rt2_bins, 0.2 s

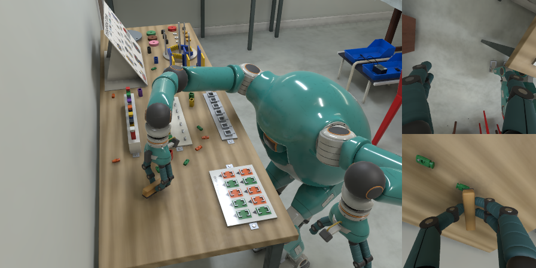R 623 20 846, 13 4 -99, -36 93 -1, 14, tips 0 -15 145, 12 16 147, -12 16 146. L 375 494 915, -1 0 -100, 0 -100 0, 126, tips 0 75 145, 12 -74 147, -12 -74 147. Base. Camera 883 767 1640, -38 -69 -61, -87 49 0

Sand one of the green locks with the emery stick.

0 127 128 126 128 128 128 255 128 128 128 128 128 128 128 128 128 128 128 128 128 128 128 0 128 128 128 128 128 128 128 128 128 128 128 128
